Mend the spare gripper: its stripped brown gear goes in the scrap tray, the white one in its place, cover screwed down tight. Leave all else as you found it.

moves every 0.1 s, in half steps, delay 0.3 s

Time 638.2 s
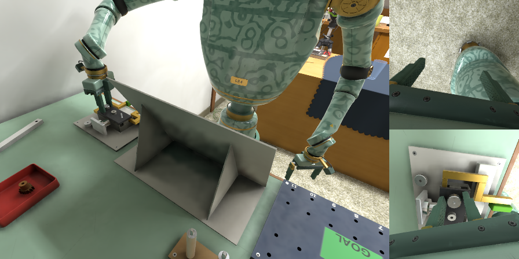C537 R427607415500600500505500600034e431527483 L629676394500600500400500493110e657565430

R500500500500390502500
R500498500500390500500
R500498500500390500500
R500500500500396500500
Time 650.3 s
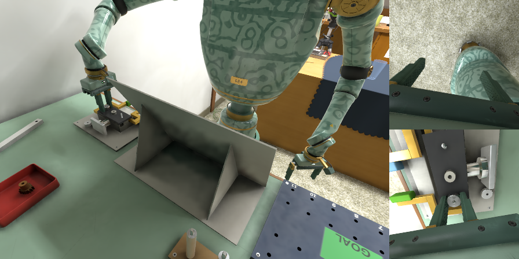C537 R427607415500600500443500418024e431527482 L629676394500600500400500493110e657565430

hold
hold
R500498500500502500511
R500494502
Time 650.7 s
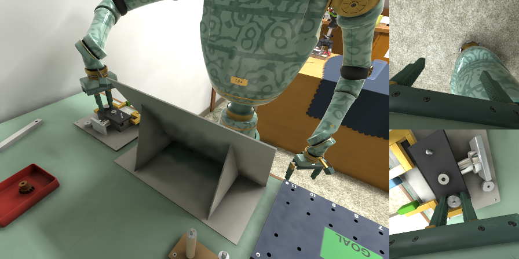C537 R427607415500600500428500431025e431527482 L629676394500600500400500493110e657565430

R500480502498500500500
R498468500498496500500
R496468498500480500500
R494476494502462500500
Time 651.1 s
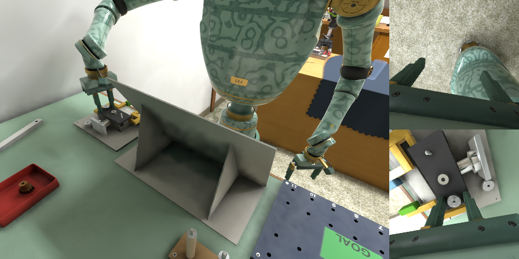C537 R427606415500600500427500432036e431526483 L629676394500600500400500493110e657565430

R491486491500440500500
R487494489500422500500
R487498487500408500500
R485500487500400500500
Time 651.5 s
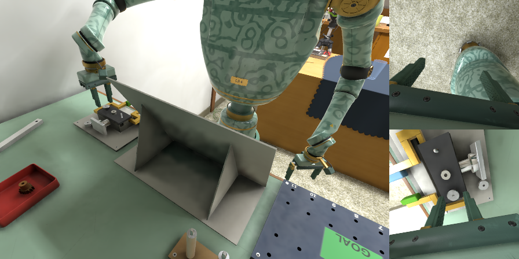C537 R426600414500600500438500422036e431524483 L630676394500600500400500493110e657565430

R483500487500398500500
R483500485500398502500
R485500485500398502500
R485498485500398500500
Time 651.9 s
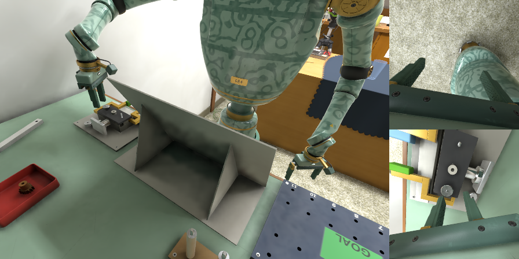C537 R423600412500600500499500400036e431526481 L629676394500600500400500493110e657565430

R485498487500398500500
R485500487500398502500
R485500487500398502500
R483500487500400502500
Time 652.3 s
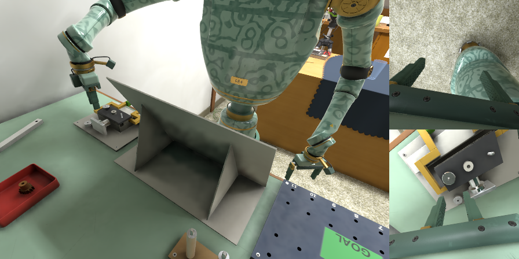C537 R419600408501600500576499435036e431529477 L629676394500600500400500493110e657565430

R485500487500406500500
R487502489500416500500
R491510491500428502500
R492520493500438502500
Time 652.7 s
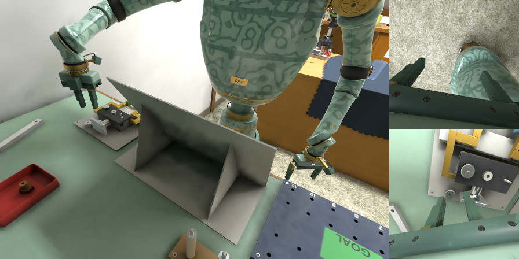C537 R416600406500600500600500495036e431531475 L629676394500600500400500493110e657565430

R494534494500438500500
R492546493500436500500
R494544496498444502500
R496534498498458502500
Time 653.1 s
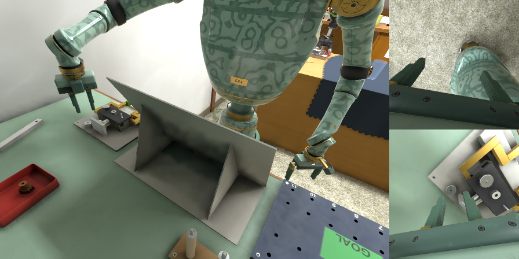C537 R413602404500600500587500549036e432534472 L629676394500600500400500493110e657565430

R498516498500478502500
R500504500
hold
hold
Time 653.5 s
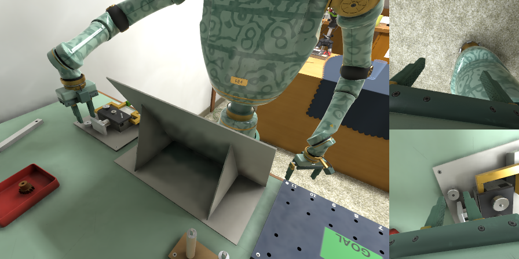C537 R412611402500600500560500580036e434539469 L629676394500600500400500493110e657565430

R500510500
R500520500
R500524500
R502522500
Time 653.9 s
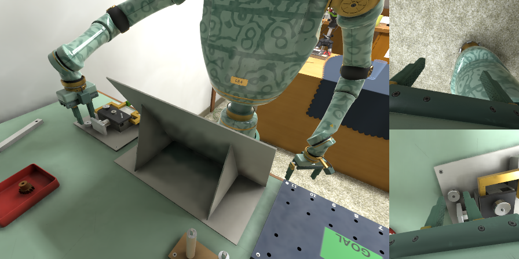C537 R412612402500600500558500582036e434540469 L629676394500600500400500493110e657565430

R502514500
hold
hold
R500498500
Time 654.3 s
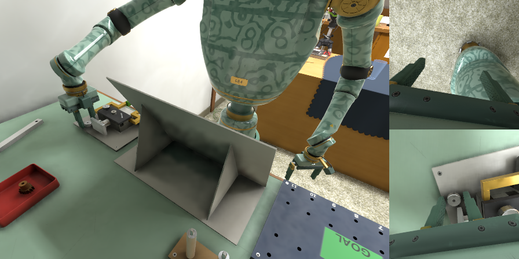C537 R412617402500600500558500582036e435542468 L629676394500600500400500493110e657565430

hold
hold
R500498500500500500464
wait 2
R500500500
R500488500500498500500
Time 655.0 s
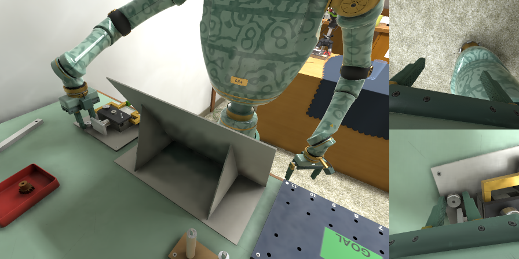C537 R412617402500600500558500582024e435542468 L629676394500600500400500493110e657565430

R500468500
R500448500500480500500
R500434500500446500500
R502436500500428498500
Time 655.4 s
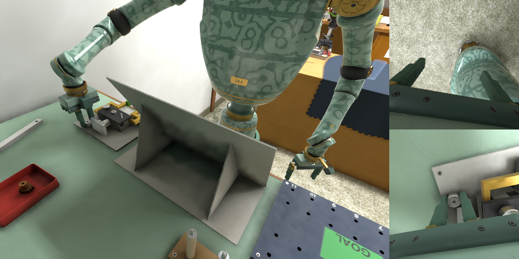C537 R412615402500600500557500582024e435542468 L629676394500600500400500493110e657565430

R506450500500432498500
R516468501500440500500
R526484500500440500500
R538494501500430500500
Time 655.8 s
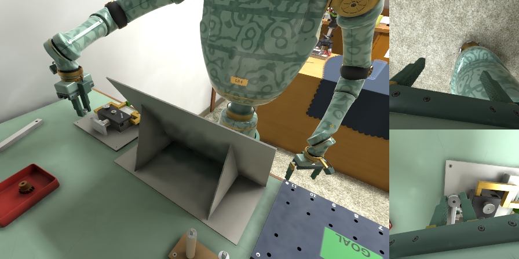C537 R412603402500600500521500598024e433536470 L629676394500600500400500493110e657565430

R552498502500414500500
R560498502500402500500
R564498501500394500500
R566500501500392500500
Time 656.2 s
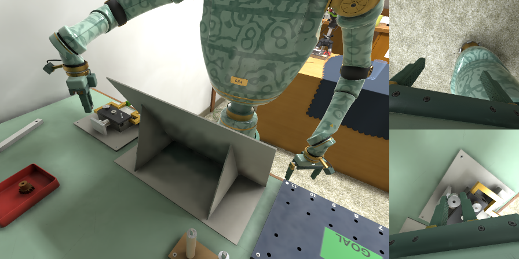C537 R419599402500600500471500596024e432534472 L629676394500600500400500493110e657565430

R566500503500394498500e508514505
R562500502500400498500
R554500502500412500500
R540500501500430500500
